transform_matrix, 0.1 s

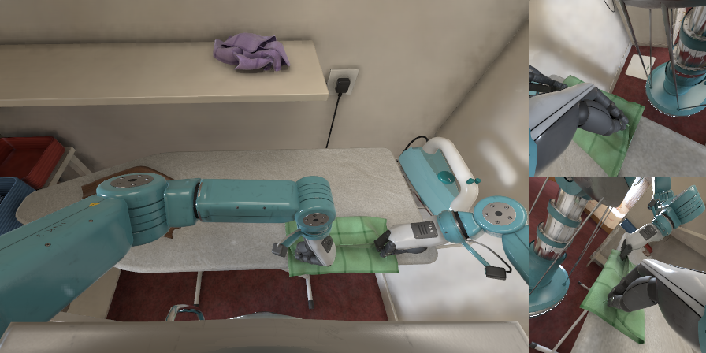R 290 -287 900, 2 15 -99, 8 99 15, 0, tips 15 40 125, 21 49 125, 8 48 125. L 285 -85 895, 18 39 -90, 39 82 43, 0, tips 12 -43 124, 21 -46 124, 4 -50 126. Base. Head 0 54. Camera 109 0 1462, 58 0 -81, 0 -100 0
right matrix: -0.997 0.078 0.018 0.290 0.080 0.985 0.150 -0.287 -0.006 0.151 -0.989 0.900; gripper: 0.000; thumb: 0.015 0.040 0.125; index: 0.021 0.049 0.125; middle: 0.008 0.048 0.125
left matrix: -0.902 0.390 0.185 0.285 0.431 0.816 0.385 -0.085 -0.001 0.427 -0.904 0.895; gripper: 0.000; thumb: 0.012 -0.043 0.124; index: 0.021 -0.046 0.124; middle: 0.004 -0.050 0.126
base: 0.000 0.000 0.000
head: -0.001 0.950

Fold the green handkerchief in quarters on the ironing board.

right matrix: -0.997 0.078 0.017 0.290 0.080 0.985 0.150 -0.287 -0.005 0.151 -0.989 0.900; thumb: 0.019 0.074 0.108; index: 0.018 0.029 0.114; middle: 0.005 0.037 0.119
left matrix: -0.903 0.390 0.182 0.281 0.431 0.815 0.388 -0.084 0.003 0.429 -0.903 0.894; thumb: 0.019 -0.074 0.108; index: 0.019 -0.027 0.114; middle: 0.005 -0.039 0.119
